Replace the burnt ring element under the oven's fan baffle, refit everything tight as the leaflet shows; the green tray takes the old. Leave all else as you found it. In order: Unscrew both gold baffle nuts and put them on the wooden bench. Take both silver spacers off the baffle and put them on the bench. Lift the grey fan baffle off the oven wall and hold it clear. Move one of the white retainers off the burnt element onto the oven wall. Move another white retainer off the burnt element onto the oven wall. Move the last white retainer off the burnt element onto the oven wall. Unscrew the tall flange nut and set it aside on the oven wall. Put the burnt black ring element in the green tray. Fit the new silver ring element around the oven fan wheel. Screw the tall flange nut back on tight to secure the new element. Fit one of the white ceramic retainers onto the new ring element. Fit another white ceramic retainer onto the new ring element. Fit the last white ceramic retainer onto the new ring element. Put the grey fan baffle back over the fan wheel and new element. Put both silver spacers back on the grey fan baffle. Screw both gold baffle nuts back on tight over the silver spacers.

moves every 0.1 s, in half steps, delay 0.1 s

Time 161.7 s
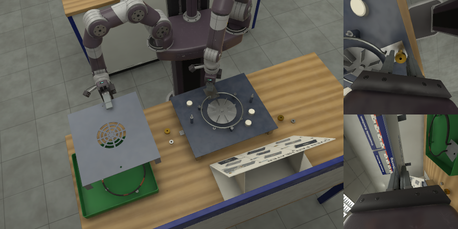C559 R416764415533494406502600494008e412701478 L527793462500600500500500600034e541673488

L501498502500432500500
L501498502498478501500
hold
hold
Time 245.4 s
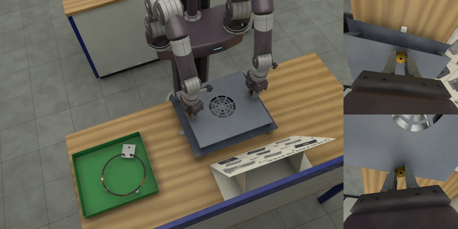C559 R504785416500600500566500425025e487675460 L573784442500600500528500404026e568672483

hold
hold
hold
hold
R500498503500500500535 L498498501500500500535
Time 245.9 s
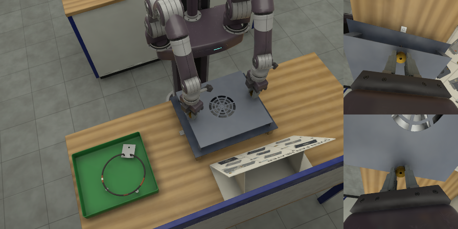C559 R504785416500600500567500425025e487675460 L573784442500600500536500407025e568672483

hold
hold
hold
hold
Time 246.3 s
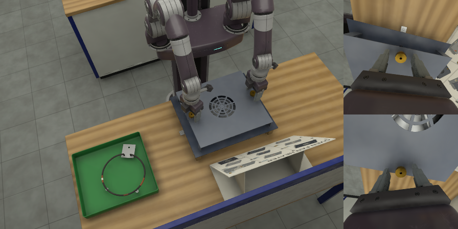C559 R504785416500600500567500425060e487675460 L573784442500600500536500407060e568672483

R498488501 L500488503
R498474501 L500474503
R497452503 L501452504
R490436504 L507436508
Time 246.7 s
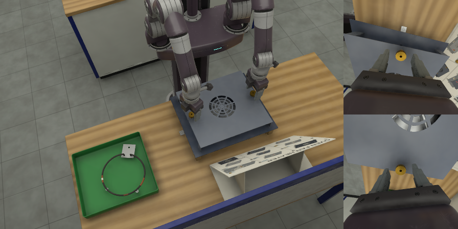C559 R504781416500600500567500425060e486674461 L573781442500600500536500407060e567670485

R463434509 L525434529
R434444513 L545442551
R417456514 L557454565
R411470514 L558468566
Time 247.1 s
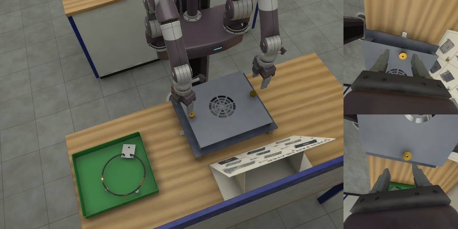C559 R494768417501600499567499425060e480667469 L580767449500600499536499407060e568663496

R428482512 L547480554
R451490508 L532490536
R476494503 L517494520
R491498502
